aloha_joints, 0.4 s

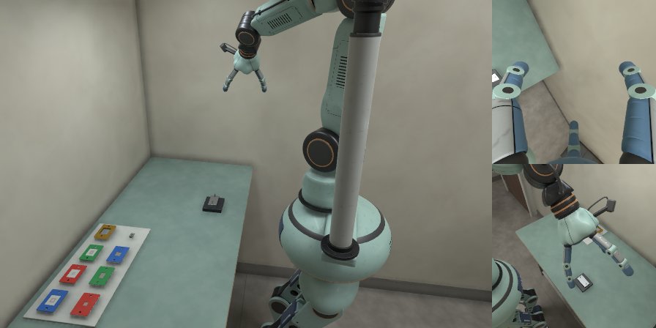R joints 24 -14 122 -43 43 130, 333 -280 486, 24 -64 -73, -67 -66 36, 142, tips 0 -82 147, 71 41 147, -71 41 147. Torso joints 307. Base. Camera -17 833 739, 25 -85 -46, -95 -31 5
[0.426, -0.240, 2.130, -0.743, 0.743, 2.273, 1.00, 0.000, -0.082, 0.147, 0.071, 0.041, 0.147, -0.071, 0.041, 0.147, 0.307, 0.000, 0.000, 0.000]

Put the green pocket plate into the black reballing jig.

[0.346, -0.236, 2.154, -0.717, 0.758, 2.266, 0.86, 0.000, -0.068, 0.147, 0.059, 0.035, 0.147, -0.059, 0.035, 0.147, 0.307, 0.000, 0.000, 0.000]
